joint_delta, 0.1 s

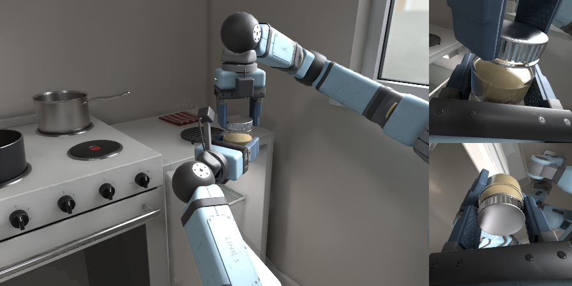R joints 112 56 -86 114 -69 105 134, 484 -294 1086, 0 -1 -100, -96 -29 1, 58. L joints 53 -15 -48 77 -68 57 -58, 481 -295 1030, -45 -89 11, -89 45 -1, 64. Torso joints 139. Camera 476 389 1285, 8 -93 -35, -100 -9 1

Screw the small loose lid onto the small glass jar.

R499501502501503497501517 L498504496510486479513491
